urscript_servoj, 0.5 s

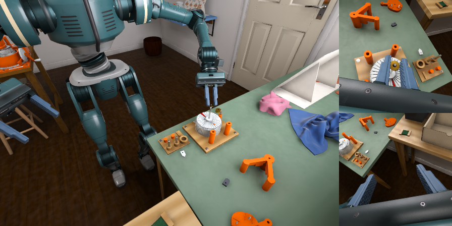R joints -4 80 -1 134 -104 43 5, 417 -237 283, 58 50 -64, 65 -76 -1, 81. L joints 6 72 -28 113 -115 27 0, 475 303 155, 66 -40 -63, -51 -86 0, 19. Torso joints 414. Base. Camera 849 -111 570, -65 38 -65, 53 85 -3
servoj([-0.0689, 1.4034, -0.0243, 2.3411, -1.8087, 0.7472, 0.0801]) # right
rq_move(67) # right
servoj([0.0966, 1.2584, -0.4830, 1.9733, -2.0142, 0.4786, 0.0049]) # left
rq_move(212) # left
set_torso([0.414])
set_base([0.000, 0.000, 0.0000])

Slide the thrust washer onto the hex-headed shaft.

servoj([-0.0702, 1.4038, -0.0232, 2.3411, -1.8085, 0.7468, 0.0801]) # right
servoj([0.0834, 1.2049, -0.5120, 1.9190, -2.0356, 0.4459, -0.0394]) # left
rq_move(255) # left
